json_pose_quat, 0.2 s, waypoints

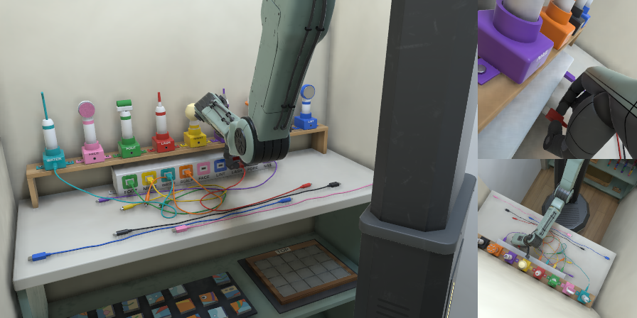R 480 -419 34, 8 -6 -99, -45 -89 1, 4, tips 25 40 129, 24 71 130, 8 55 75, -14 52 67. Base. Camera -204 632 533, 52 -78 -35, -84 -55 -2
{"arm": {"position": [0.480, -0.419, 0.034], "rotation": [0.018, 0.972, -0.230, 0.047], "gripper": 0.004, "thumb": [0.025, 0.040, 0.129], "index": [0.024, 0.071, 0.130], "middle": [0.008, 0.055, 0.075], "ring": [-0.014, 0.052, 0.067]}, "base": [0.000, 0.000, 0.000]}

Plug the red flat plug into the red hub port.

{"arm": {"position": [0.484, -0.422, 0.035], "rotation": [0.019, 0.973, -0.226, 0.046], "gripper": 0.000, "thumb": [0.026, 0.050, 0.125], "index": [0.026, 0.061, 0.124], "middle": [0.008, 0.054, 0.074]}}
